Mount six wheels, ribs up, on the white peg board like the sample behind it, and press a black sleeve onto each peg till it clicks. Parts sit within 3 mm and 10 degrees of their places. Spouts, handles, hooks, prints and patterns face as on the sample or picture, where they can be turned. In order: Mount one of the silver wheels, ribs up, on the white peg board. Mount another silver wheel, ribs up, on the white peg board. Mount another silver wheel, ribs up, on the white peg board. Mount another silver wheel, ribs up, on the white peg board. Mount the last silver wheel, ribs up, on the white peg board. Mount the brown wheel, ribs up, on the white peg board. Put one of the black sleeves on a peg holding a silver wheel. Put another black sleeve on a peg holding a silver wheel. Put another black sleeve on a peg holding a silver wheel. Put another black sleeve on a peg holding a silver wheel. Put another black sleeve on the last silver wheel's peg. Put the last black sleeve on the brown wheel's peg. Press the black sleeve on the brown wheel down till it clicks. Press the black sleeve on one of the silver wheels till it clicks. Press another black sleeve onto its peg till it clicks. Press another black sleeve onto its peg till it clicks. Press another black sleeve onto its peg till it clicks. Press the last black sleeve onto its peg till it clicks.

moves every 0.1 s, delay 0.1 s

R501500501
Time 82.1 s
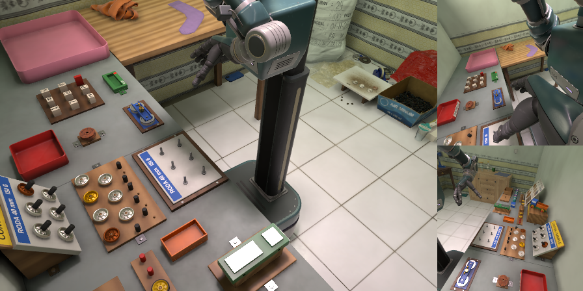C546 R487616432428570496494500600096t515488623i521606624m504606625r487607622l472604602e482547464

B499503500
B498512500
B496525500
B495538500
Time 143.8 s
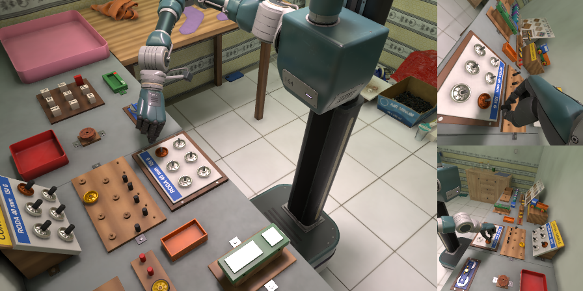C546 R454668425468593481532492406003t515531625i516553625m507545563r490541557l478542551e473604532

R544507522501489500500
R532510516500490500500
R517508508500494499500
R507503502
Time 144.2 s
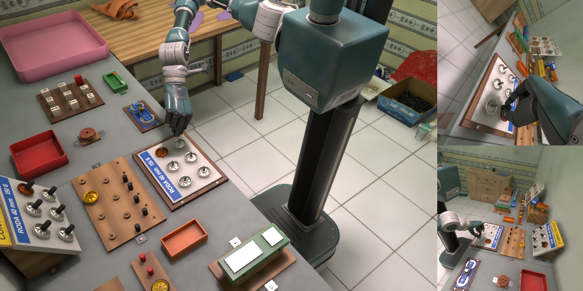C546 R469671434471593477545492411003t515531625i516553625m507545563r490542556l478542551e483608542

hold
hold
R502503498
R503506498
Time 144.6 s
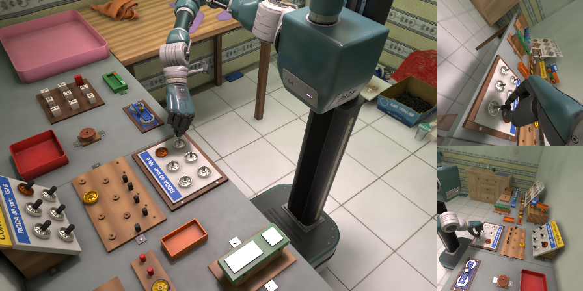C546 R470672434472593477546492412003t515531625i516553625m507545563r490542556l478542551e483608543

R503507498
R502505499
R501504499
R501504500
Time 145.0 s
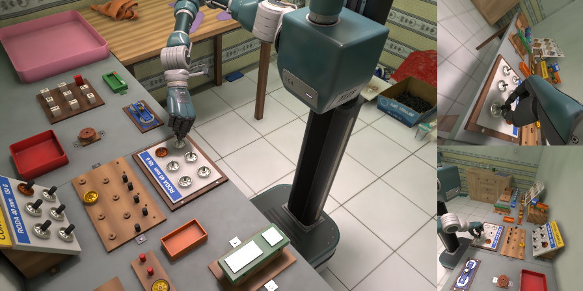C546 R470674433472593477546492412003t515531625i516553625m507545563r490542556l478542551e482608542

hold
R502501500
hold
hold
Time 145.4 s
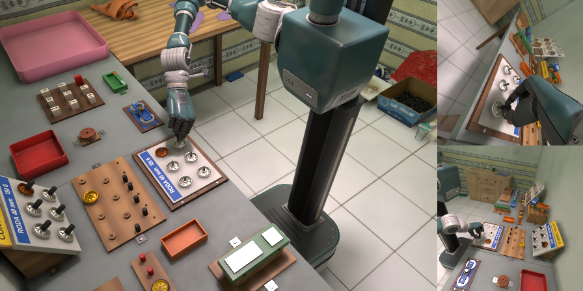C546 R470675433472593477546492411003t515531625i516553625m507545563r490542556l478542551e482609542

R502503499
R502507499
R501508499
R501505500
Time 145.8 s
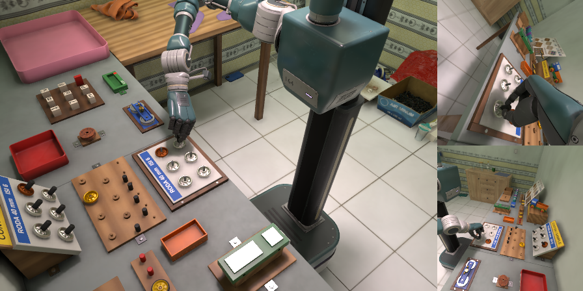C546 R470677433472593477546492411003t515531625i516553625m507545563r490542556l478542551e481609541

R502502500
Rt501513496i502488495r500501499
hold
hold
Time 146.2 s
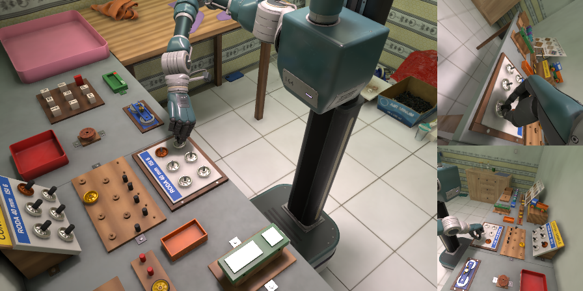C546 R470678433472593477546492411003t514531624i516553625m507545563r490543556l478542551e481609541

Rt501506499i501494498
R502499499t500499500i500499500r500499500
Ri500501500
Rt500498500i500501500
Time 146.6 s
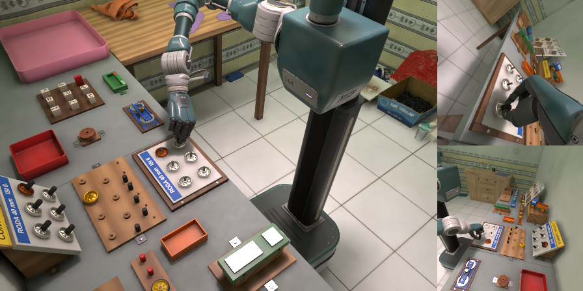C546 R470678433472593477546492411005t514530625i516554626m507545563r490542556l478542551e481609541

R501499499t501498500i500502500
Rt501498500i500503500
R501496500t501493500i499512500m500500502r500499502l500499503
R501492500t501490500i499516500m500499507r500499506
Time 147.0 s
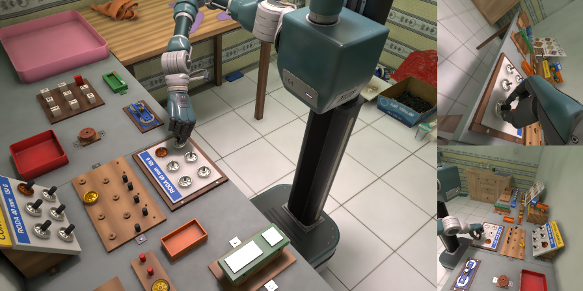C546 R470678433472593477546492411008t515527625i516557626m507545563r490542556l478542551e481609541

R502485499t500494500m500500505r500499505l501498506
R501481497t500499500m500500503
R496479489500499500500m500500505r500500502l500500503
R491481479500497500500r500500502l500500502
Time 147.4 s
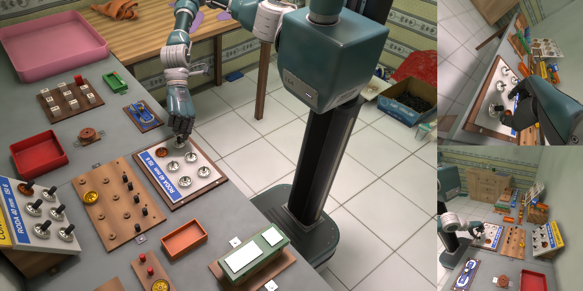C546 R470672433472593477546492412022t515521625i515572626m507544569r490541562l479539557e482608542

R484486464500496501500m500500504r500500502l500500502
R479492454500496501500r500500502e464485457
R477498449500496500500r500500502
R476501449500496500500r500500502
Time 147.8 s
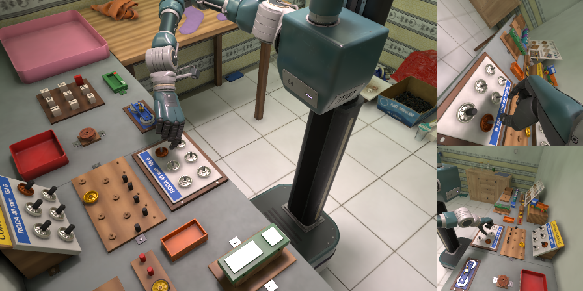C546 R463667417472593476551493414021t515521625i515572626m507544574r490541564l478539559e471604530

R477504450500496501500
R477506450500496501500
R478509450500496501500
R479512452500496501500
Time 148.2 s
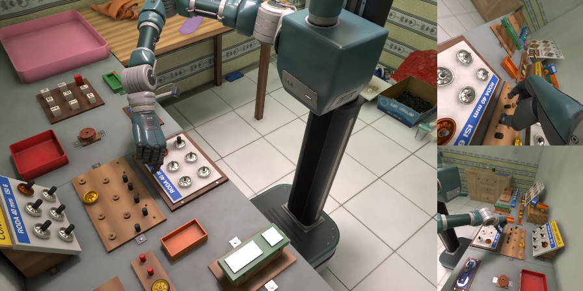C546 R453669397474593475556493417021t515521625i515572626m507544574r490541566l478540559e459602508

R483514461499496501500
R488513473499497500500
R494508487
R499503496
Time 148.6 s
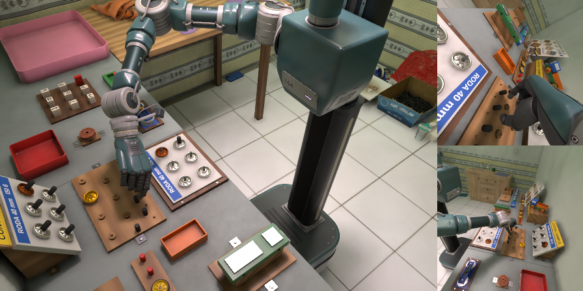C546 R446674382476593473560493420021t515521625i515572626m507544574r490541566l478540559e455608491

hold
R502500500
R502501500t500504500i500497500
R501506500500499501500t500506500i500494500
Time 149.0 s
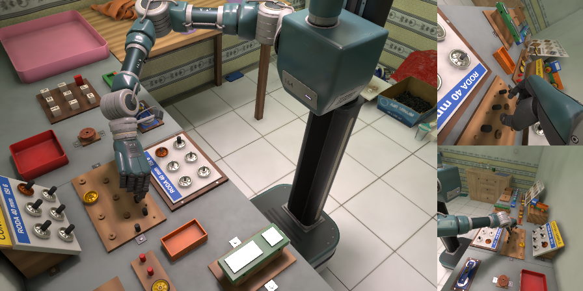C546 R446674382475593473560493420021t515522625i515572626m507544574r490541566l478540559e455609490

R501512501t500506500
R501514501t500506500i500494500
R502513500t500505500i500494500
R502510500t500505500i500494500
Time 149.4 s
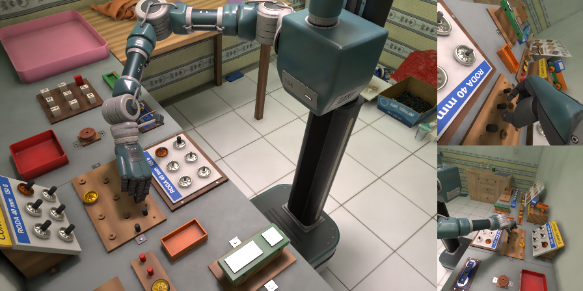C546 R446679382475593473560493421010t515529625i515565626m507544574r490541566l478540559e455611489

R502507500t500505500i501494500
Rt500505500i501494500
Rt500505500i501494500
Rt500503499i500496499
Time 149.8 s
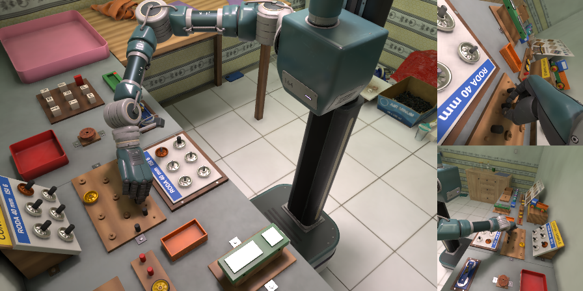C546 R446682382475593473560493421003t515534625i516559626m507544574r490541566l478540559e454612489

Rt501508497i501492497m500500499r500500499l501500499
Rt501513495i502488495m500500497r500500497l501500497
Rt501514495i502487495
Ri502487495m500500497r500500497
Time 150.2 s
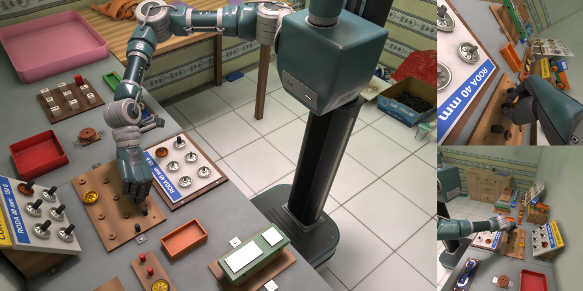C546 R446682382475593473560493421001t515535624i516557626m507544572r490541564l479540557e454612489

R501496500t501511497i502488496m500500497r500500497l500500498
R501493500t501507498i501492498m500500497l500500498
R501488499t501506498i501494498m500500497r500500497l500500498
R502485500m500500497r500501498l500501498
